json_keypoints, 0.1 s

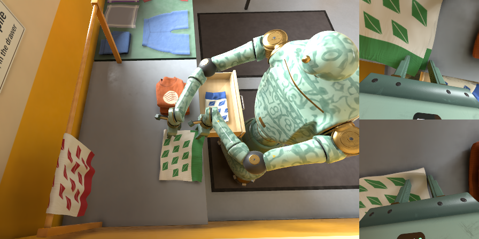R 619 -146 816, 22 -2 -97, -36 -93 -6, 44. L 472 -89 817, 28 -2 -96, -34 -94 -8, 47. Base. Camera 693 262 1896, -13 -39 -91, -94 34 -1
{"right": {"points": [592.4, -143.4, 932.5, 630.7, -116.1, 817.7, 608.0, -175.4, 813.6]}, "left": {"points": [438.2, -86.4, 931.7, 460.6, -120.2, 813.9, 483.5, -57.6, 819.3]}, "base": [0.0, 0.0, 0.000]}

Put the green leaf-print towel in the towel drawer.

{"right": {"points": [593.2, -143.7, 929.3, 631.6, -115.6, 814.8, 609.2, -174.2, 810.1]}, "left": {"points": [438.5, -88.1, 927.7, 460.3, -121.7, 809.6, 483.6, -58.2, 815.3]}}
